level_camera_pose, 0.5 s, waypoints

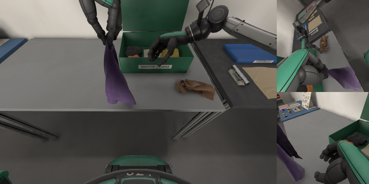R 68 266 355, -51 72 -47, -65 3 76, 36, tips 15 21 125, 21 72 125, 4 73 125, -13 73 122, -27 75 109. L -81 142 275, -5 100 0, -99 -5 -13, 0, tips 15 -42 125, 21 -52 126, 4 -50 126, -13 -47 122, -28 -49 110. Base. Head 0 46. Camera 474, 0 81 59, 100 0 0
R517566339449572453435503576036t500500500i500500500m500500500r500500500l500500500 L480535319495600500401495487000t500500500i500500500m500500500r500500500l500500500 B500500500 E500500

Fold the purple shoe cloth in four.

R509564341446564446431502572035t500501500i500501500m500499500r500501500l500501500 L483535318495600502403495524000t502483494i499511496m501505497 E500499
